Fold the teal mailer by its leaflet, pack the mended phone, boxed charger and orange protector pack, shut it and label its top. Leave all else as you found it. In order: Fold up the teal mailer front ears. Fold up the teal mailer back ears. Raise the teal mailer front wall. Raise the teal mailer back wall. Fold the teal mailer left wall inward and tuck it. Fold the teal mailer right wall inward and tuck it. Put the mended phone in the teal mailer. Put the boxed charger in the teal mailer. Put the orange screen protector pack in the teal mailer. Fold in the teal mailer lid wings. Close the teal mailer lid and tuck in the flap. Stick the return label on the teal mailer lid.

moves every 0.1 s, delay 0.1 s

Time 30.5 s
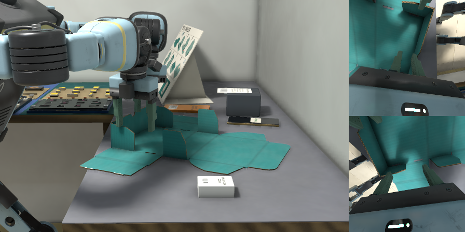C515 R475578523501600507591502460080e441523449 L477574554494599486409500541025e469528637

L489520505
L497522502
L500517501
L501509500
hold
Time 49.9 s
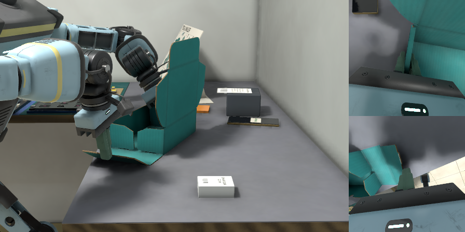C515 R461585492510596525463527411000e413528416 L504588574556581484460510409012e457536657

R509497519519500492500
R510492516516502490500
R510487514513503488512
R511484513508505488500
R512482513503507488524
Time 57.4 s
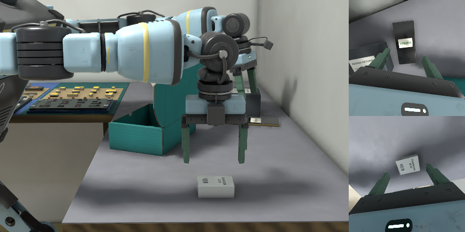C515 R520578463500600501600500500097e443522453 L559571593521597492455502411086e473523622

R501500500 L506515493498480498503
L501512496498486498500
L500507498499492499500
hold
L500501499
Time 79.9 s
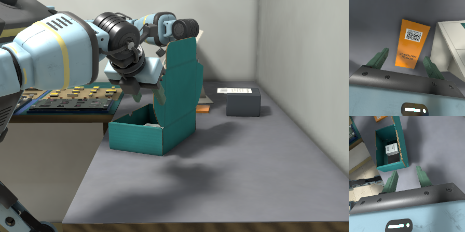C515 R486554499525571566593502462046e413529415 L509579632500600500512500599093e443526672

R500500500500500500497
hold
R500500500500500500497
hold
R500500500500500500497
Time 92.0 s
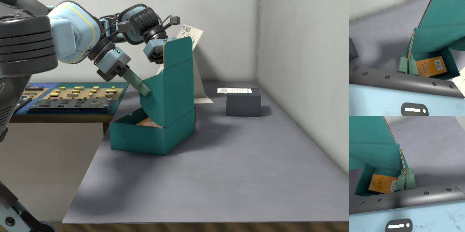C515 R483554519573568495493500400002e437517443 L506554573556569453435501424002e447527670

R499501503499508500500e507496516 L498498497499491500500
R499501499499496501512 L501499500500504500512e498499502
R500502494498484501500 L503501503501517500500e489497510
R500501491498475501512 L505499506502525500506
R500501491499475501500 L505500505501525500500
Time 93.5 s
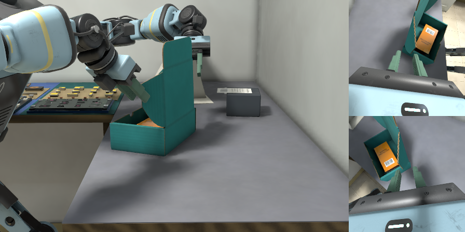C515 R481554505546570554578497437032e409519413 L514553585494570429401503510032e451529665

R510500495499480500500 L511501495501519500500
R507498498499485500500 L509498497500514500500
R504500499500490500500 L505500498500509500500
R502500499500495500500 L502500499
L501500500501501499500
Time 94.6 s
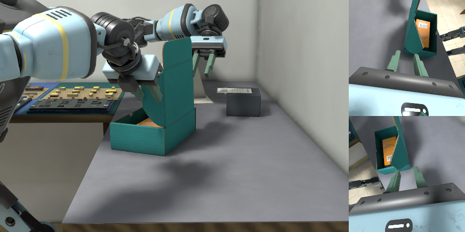C515 R486554504529571565593497462035e414523416 L518553582476571433407504538035e463529650

R505501519e513496511 L488500486e497499505
R504501519502499499509 L489501484498499501509e497501504
R504500519506500497500 L489500483494500502500e498504503
R503501519508500497515 L489501483492500503512
R503500518508500497500 L490500484491500503500
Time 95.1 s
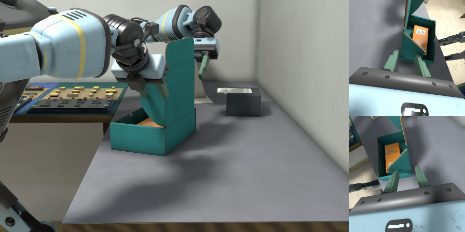C515 R488554514528568568593497465044e420523421 L512553574476568431407503536044e461530652

R504500518509500496497 L491500484491500504497
R506501517509500496500 L492501484491500504500
R508502516508500497492 L494501483492500503494
R509500514507500497500 L497501483493501503500
R510500511505500497487 L498500484495501502492
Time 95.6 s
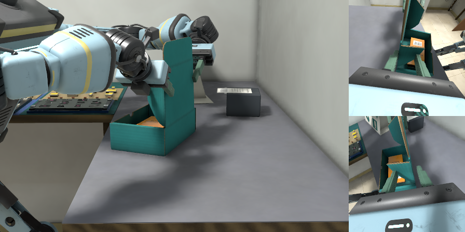C515 R491554523531555578593497465049e422530423 L508554566472555421406504535043e461536652

R510500508503500499500e507502507 L500500486497500501500
R509500506501500500489 L501500488499500500490
R507500505 L503501492
R506500502500500500490 L503501494500500500487
R505500501500500500487 L503501496
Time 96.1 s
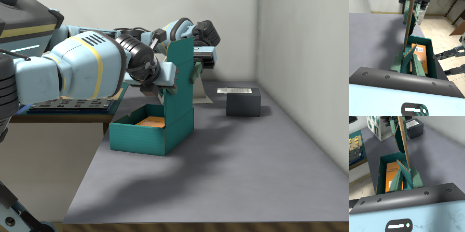C515 R495554528532550580594497465025e426532426 L508553559471550418407504536025e463538648

R504500500 L502500497
hold
hold
R500500500500501500494 L500500499500500500494
R500500500500501500494 L500500499500500500494
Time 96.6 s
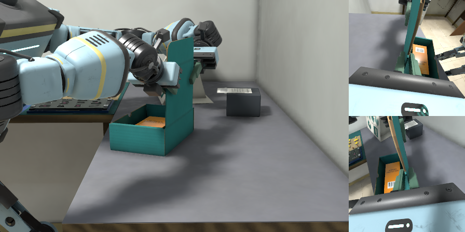C515 R497554528532550581594497465012e426532427 L509553558471550418407504536012e464538647

hold
hold
hold
hold
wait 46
R502500498500502499514
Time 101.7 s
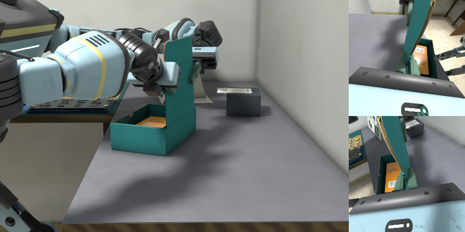C515 R496554528531550581594497466008e426533427 L509553558471550418407504536008e464538647

R501500496500501499532
R496500492
R490500488499501501530
R485500481494501503500
R483499474488501505492
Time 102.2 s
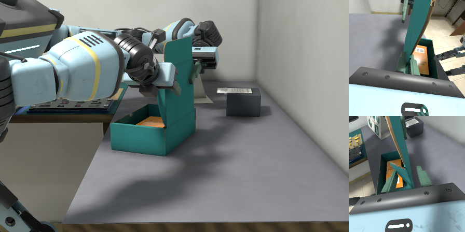C515 R494554524531552580594497466052e424533425 L509553558471550418407504536008e464538647

R482495464484501506500e485473486
R485491458483501506482e485470488
R502478467484501506500
R520466480485501505491
R529460489485501504500
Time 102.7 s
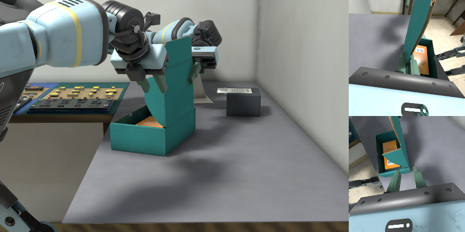C515 R492545506526577559593496464024e421516422 L509553558471550418407504536008e464538647

R530459492486501504492
R528461502485501504500e527461544
R526467515484501504500
R518479533484502504500
R509491546486502504500
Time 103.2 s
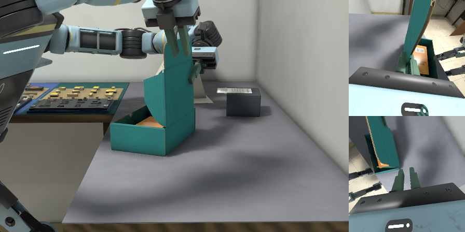C515 R505528508521590537593493464016e432501440 L509553558471550418407504536008e464538647

R504498551487501503500
R503500549487501503497e513486562
R504502541489501502500e509489557
R503503531492501501500
R497503518496501501500
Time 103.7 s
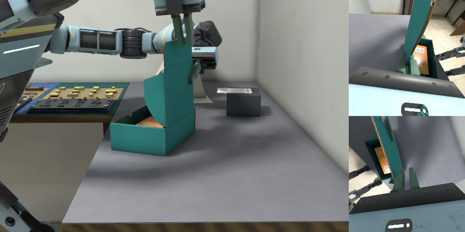C515 R507528532516598515593490464013e441492473 L509553558471550418407504536008e464538647

R491501509
R488500505499500500500
R487500505498499501500
R488502505497500502500
R489504504496500502512
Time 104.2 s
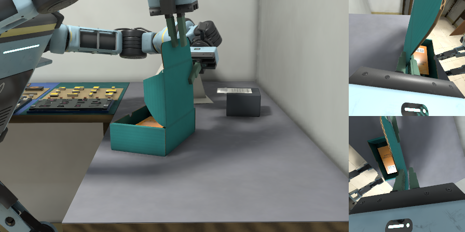C515 R502528537515598510593490464013e441491477 L509553558470550418407504536008e464538647

R490507504496500502500
R491510504496499502521
R492515504496499502500 L502500500
R492518504496500503511e501502505
R493522503495500503500
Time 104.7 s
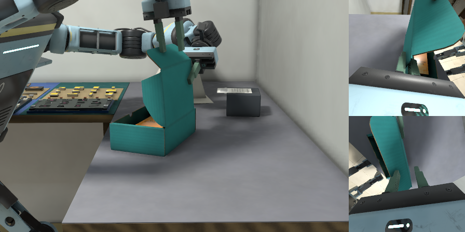C515 R498533538513599503593489465046e441491479 L508554558470550419407505537008e464538647

R493521504496500502504
R493521503497500501500
R493518504498500501500
R495512502
hold
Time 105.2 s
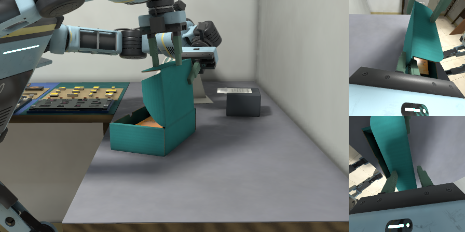C515 R495542539511599496593489465052e442493480 L509554558470550419407505537008e464538647

hold
R499503501500500501497
hold
L502500500501498501514
L501500501
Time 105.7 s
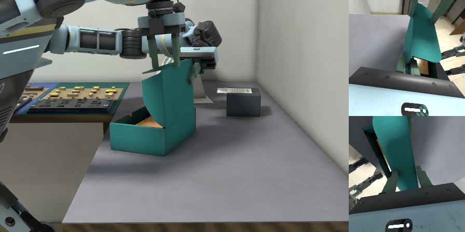C515 R494542540510599496593489465049e442493480 L509554558470550419407504537008e464538647

L501500502501498501531
L500500508
R501502500 L499500515501499500516e495494511
L501500523506499497500
L505499529512499495500
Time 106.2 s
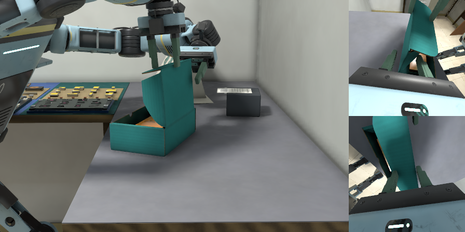C515 R494542540510599496593490465049e442494480 L509554564472553420406504535052e462536651

L510500532516499494500
L516499532516500494508
L527499522510500496500
L533500509504500499500
L523501501
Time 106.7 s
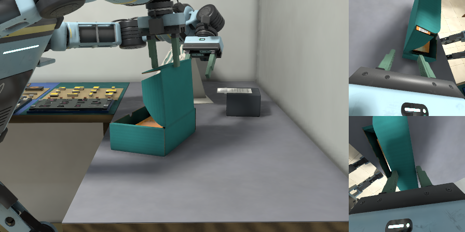C515 R494542540510599496593490465049e442494480 L517553577478570433406504535060e463530651

L509500499
hold
L500500500
hold
R499502501 L504503496501500500503
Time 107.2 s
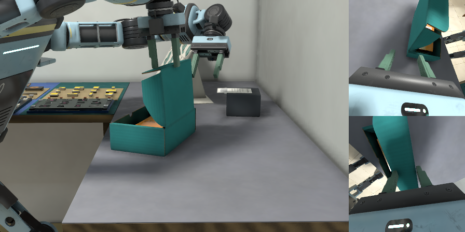C515 R494542540510599496593490465049e442494480 L522553577478571433406503535060e465529645

R494504502 L513509485504499499500e509495481
R489506503 L519516472507498497500e513494470
R489507503 L517522464508498495500
R491508502500500500497 L509526461509498494500
R493508502 L498528460508497493500
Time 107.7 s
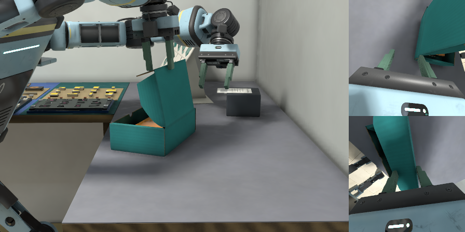C515 R489544541510599497593490465048e442493478 L529562563484580442406505533063e471528632

R494508502 L490529461507497492500
R494509502 L487530462506497492500e502504493
R494510502 L486529463506497493500
R493512502499500500500 L487526466505497493500
R492514502499500499500 L488521472504498494500
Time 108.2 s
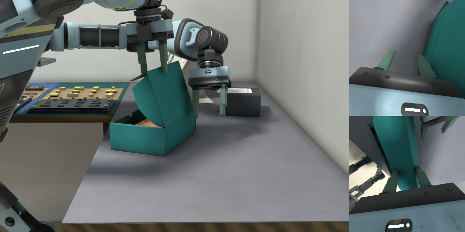C515 R486547543511599497593489465047e442494478 L523576544497587451405513529063e472531627

R492516503499500497500e499498498 L487512488503499497500
R492518503498500496500 L487503500
R491521503497500495500 L493499504
R491524503497500494503
R492525502497500492500
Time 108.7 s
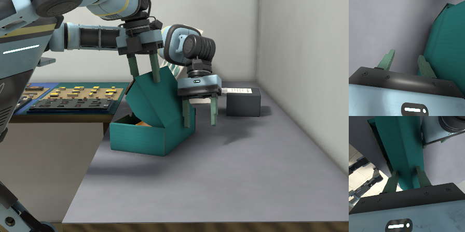C515 R481555545518598493592481465048e442493477 L518580540501589454405516528063e472532627

R494524502496500490500
R495523501496500490500
R498522500496500491503
R500521499496500491500e500499512
R500519499496500491500
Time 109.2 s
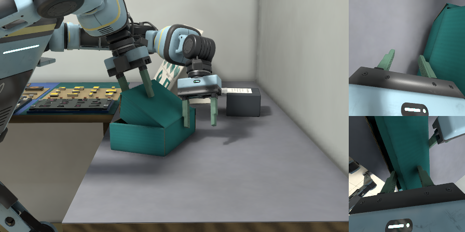C515 R476566546533594488587465467054e442493480 L518580540501589454405516528063e472532627

R500513499497500493500
R500509500498500496500
R500506499
hold
hold
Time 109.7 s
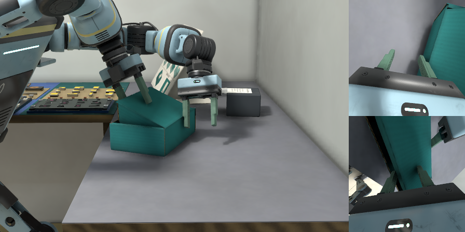C515 R475570547542590485584455468054e442492484 L518580540501589454405516528063e472532627

R499504500503500508500 L503498502
R496504501506500516509 L507494504
R495504501507500519500 L508488507
R495504501507500518513 L507482511
R496508501506500515500 L509477516
